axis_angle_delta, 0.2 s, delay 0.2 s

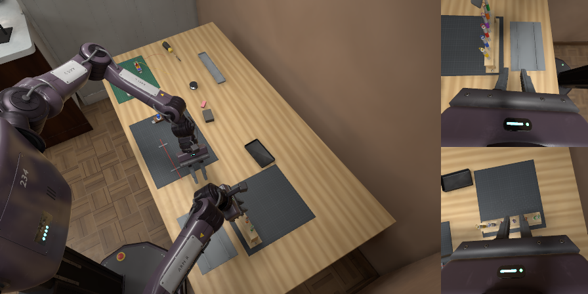R 586 99 970, 51 14 -85, 26 -96 0, 20. L 452 239 953, 16 -61 -78, -97 -26 0, 26. Base. Camera 503 -267 1905, 4 55 -83, 99 -13 -5

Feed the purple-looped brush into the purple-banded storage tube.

right position: -1.8 -3.7 3.8; rotation: -0.71 0.70 -0.12 0.1
left position: 0.0 -0.1 0.0
base: 0.0 0.0 0.0
